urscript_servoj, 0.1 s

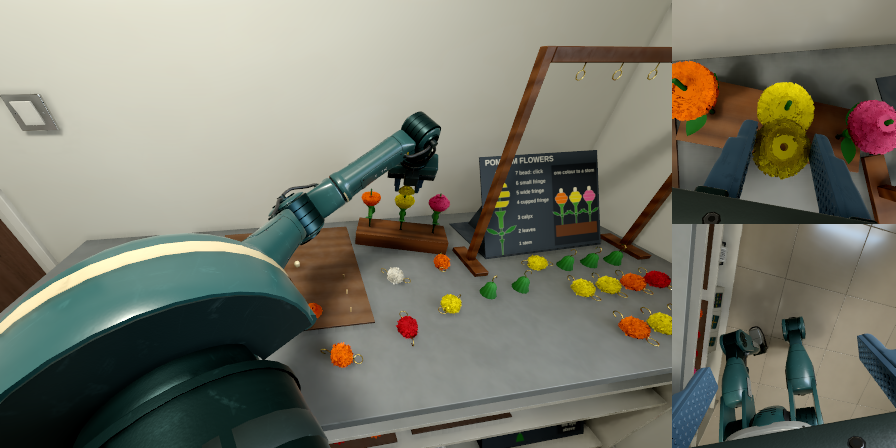R joints 144 35 -112 97 -47 97 -123, 388 -151 374, 0 0 -100, 0 -100 0, 110. L joints 66 47 -37 75 -145 96 48, 611 482 211, 43 38 -82, 67 -74 1, 42. Torso joints 348. Base. Head 55 32. Camera 81 73 498, 49 69 -54, 82 -58 0
servoj([2.5055, 0.6071, -1.9486, 1.6990, -0.8148, 1.6932, -2.1514]) # right
rq_move(0) # right
servoj([1.1530, 0.8275, -0.6374, 1.3167, -2.5343, 1.6681, 0.8332]) # left
rq_move(159) # left
set_torso([0.348])
set_base([0.000, 0.000, 0.0000])
set_head([0.9546, 0.5652])

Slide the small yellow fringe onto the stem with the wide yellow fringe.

servoj([1.1589, 0.8164, -0.6445, 1.3079, -2.5430, 1.6662, 0.8382]) # left
rq_move(162) # left
set_base([0.000, 0.000, -0.0002])
